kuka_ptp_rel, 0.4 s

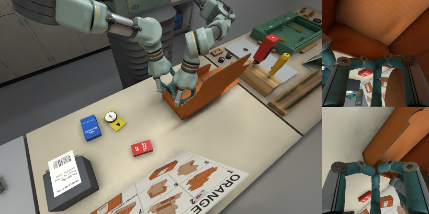R joints 111 30 -126 125 -129 64 -107, 464 -110 71, 33 12 -94, 92 17 34, 9, tips 0 -9 126, 10 6 133, -14 9 131. L joints 75 3 -73 76 -141 98 100, 555 -112 72, 16 -31 -94, 50 85 -19, 0, tips 0 8 131, 2 -4 129, -10 -1 130. Torso joints 357. Base. Camera 808 -365 578, -46 30 -84, 54 84 1

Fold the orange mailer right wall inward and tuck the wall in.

R: PTP_REL {A1 3.31, A2 0.54, A3 1.15, A4 1.76, A5 2.95, A6 1.35, A7 -1.13}
R: GRIP(18.9)
R: SET_thumb({thumb_x 0.0, thumb_y -4.4, thumb_z 3.0})
R: SET_middle({middle_x 0.5, middle_y -0.7, middle_z 0.9})
L: PTP_REL {A1 2.57, A2 0.52, A3 0.44, A4 2.57, A5 0.70, A6 2.57, A7 1.02}
L: GRIP(17.8)
L: SET_thumb({thumb_x 0.0, thumb_y 7.6, thumb_z 1.9})
L: SET_index({index_x 13.1, index_y -7.3, index_z 4.7})
L: SET_middle({middle_x -8.4, middle_y -7.2, middle_z 3.9})
SET_base({forward 0.3, left -0.2, turn_left -0.02})
